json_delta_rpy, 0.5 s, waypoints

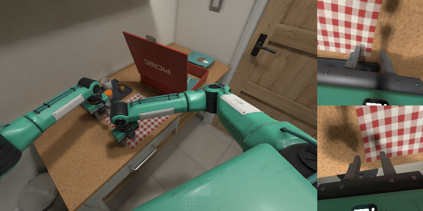R 505 -46 41, 2 -3 -100, 38 -92 3, 44. L 706 40 41, 0 -2 -100, -38 93 -2, 43. Base. Head -24 48. Camera 129 -32 681, 61 -27 -75, -41 -91 0

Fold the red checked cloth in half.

{"right": {"position": {"x": -1.2, "y": -0.4, "z": -31.8}, "rotation": {"roll": 0.2, "pitch": -0.1, "yaw": -0.5}}, "left": {"position": {"x": 1.2, "y": -2.9, "z": -32.7}, "rotation": {"roll": -0.1, "pitch": -0.2, "yaw": -0.5}}, "base": {"forward": -0.1, "left": 0.0, "turn_left": 0.0}, "head": {"pan": 0.0, "tilt": 0.1}}
